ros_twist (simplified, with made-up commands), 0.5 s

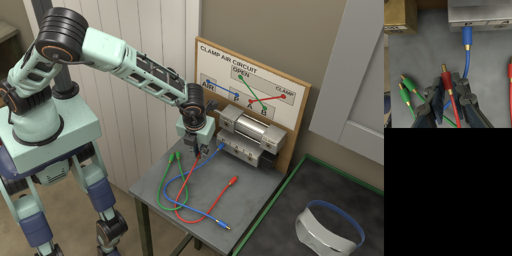R 333 376 75, -12 21 -97, 86 52 0, 14. Base. Camera 1011 -149 1075, -56 41 -72, 58 81 1

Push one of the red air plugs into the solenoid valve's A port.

twist: {linear: {x: 0.107, y: 0.097, z: -0.010}, angular: {x: 0.19, y: 0.10, z: -0.44}}
gripper: {position: 0.000}
cmd_vel: {linear: {x: 0.000, y: 0.000}, angular: {z: 0.000}}
